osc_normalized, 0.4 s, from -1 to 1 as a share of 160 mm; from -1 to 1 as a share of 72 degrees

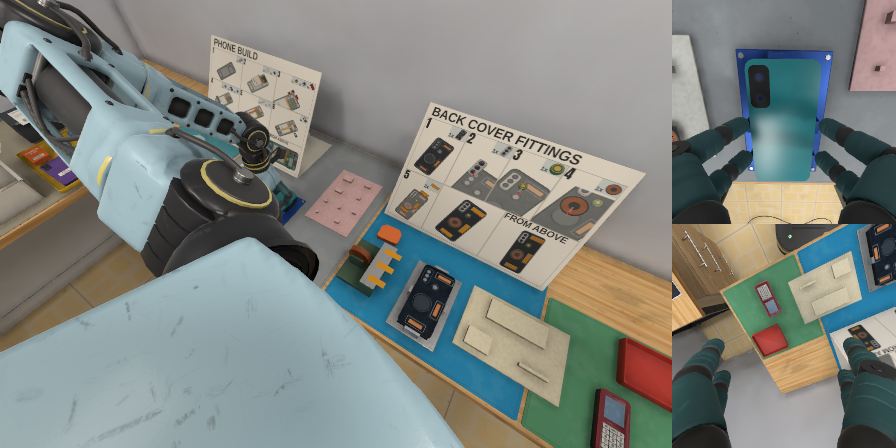R 545 -163 332, 0 0 -100, 0 100 0, 112, tips 19 -66 131, 19 66 131, -19 66 131, -19 -66 131. L 188 557 52, 0 0 -100, 42 -91 0, 62, tips 19 39 122, 19 -39 123, -19 -39 123, -19 39 122. Base. Head 58 55. Camera 91 64 624, 30 48 -82, 85 -53 0

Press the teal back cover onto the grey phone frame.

[-0.001, -0.002, 0.000, 0.000, 0.000, 0.000, -1.00, 0.000, 0.000, 0.000, 0.000, 0.000, 0.000, 0.000, 0.000, 0.000, 0.000, 0.000, 0.000, 0.116, -0.186, 0.335, 0.000, 0.000, 0.000, -0.42, 0.000, 0.024, 0.021, 0.000, -0.021, 0.015, 0.000, -0.021, 0.015, 0.000, 0.022, 0.014, 0.000, 0.000, 0.000, 0.000, 0.000]
